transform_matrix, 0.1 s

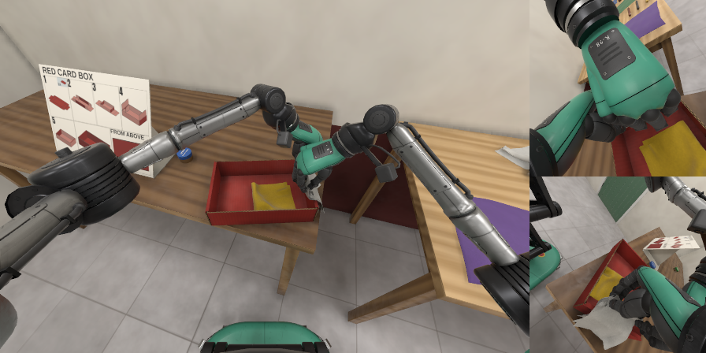R 449 -108 911, 12 -1 -99, -5 100 -1, 0, tips 16 39 125, 23 53 126, 6 51 127, -12 47 122, -27 49 110. L 528 -109 913, 5 1 -100, -13 99 0, 0, tips 16 -39 125, 16 -53 126, 5 -51 126, -12 -47 122, -28 -49 109. Base. Head 0 42. Camera 132 0 1306, 66 0 -75, 0 -100 0
right matrix: -0.991 -0.051 0.122 0.449 -0.053 0.999 -0.006 -0.108 -0.121 -0.013 -0.993 0.911; gripper: 0.000; thumb: 0.016 0.039 0.125; index: 0.023 0.053 0.126; middle: 0.006 0.051 0.127; ring: -0.012 0.047 0.122; little: -0.027 0.049 0.110
left matrix: -0.990 -0.131 0.048 0.528 -0.131 0.991 0.007 -0.109 -0.049 0.000 -0.999 0.913; gripper: 0.000; thumb: 0.016 -0.039 0.125; index: 0.016 -0.053 0.126; middle: 0.005 -0.051 0.126; ring: -0.012 -0.047 0.122; little: -0.028 -0.049 0.109
base: 0.000 0.000 0.000
head: -0.001 0.734

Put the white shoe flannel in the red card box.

right matrix: -0.991 -0.051 0.123 0.449 -0.052 0.999 -0.006 -0.091 -0.122 -0.012 -0.992 0.899; thumb: 0.019 0.066 0.113; index: 0.020 0.040 0.120; middle: 0.005 0.040 0.121; ring: -0.012 0.046 0.122
left matrix: -0.990 -0.132 0.047 0.529 -0.132 0.991 0.008 -0.093 -0.048 0.002 -0.999 0.899; thumb: 0.018 -0.067 0.112; index: 0.019 -0.036 0.119; middle: 0.005 -0.042 0.122; little: -0.028 -0.050 0.109
head: -0.003 0.734
